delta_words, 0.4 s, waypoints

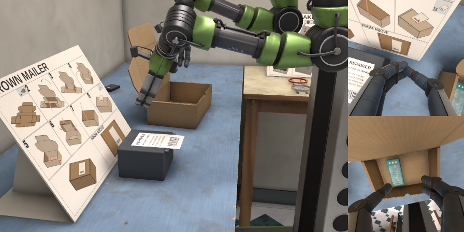R 14 286 1229, 0 100 -1, 36 1 93, 60, tips 0 -38 145, 12 39 146, -12 39 146. L -84 321 969, -42 91 -1, -2 0 100, 0, tips 0 3 144, 12 -5 146, -12 -5 146. Base. Camera 1252, 0 35 94, 100 1 0

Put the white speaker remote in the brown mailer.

R left 16 up 85 away 139 tipaway 1 cw 31 open 2t500498500i500500501m500500500 L right 0t500500500i500501500m500500500 B500500500
